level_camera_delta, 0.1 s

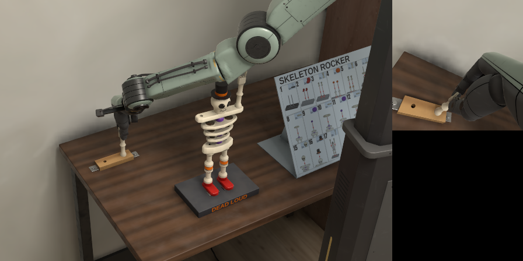R -174 1118 1491, -2 100 7, -27 -7 96, 0, tips 20 46 149, 22 68 150, 8 52 87, -13 48 77. Base. Camera 1216, 2 60 80, 100 -3 0

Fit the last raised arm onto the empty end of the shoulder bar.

R500498500t502514495i502486495m500500496r500500497
